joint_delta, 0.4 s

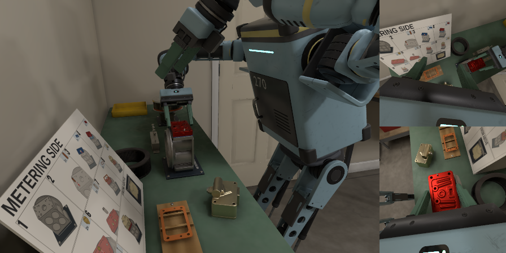R joints 108 33 -99 111 -81 43 -18, 421 18 1006, -1 64 -77, 100 2 0, 65. L joints 136 72 -92 120 -82 68 19, 471 275 1217, 55 -35 -76, -54 -84 0, 75. Torso joints 475. Base. Camera 535 779 1276, -18 -92 -35, -98 20 -3

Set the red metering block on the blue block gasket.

R502499499500500504502515 B500500500
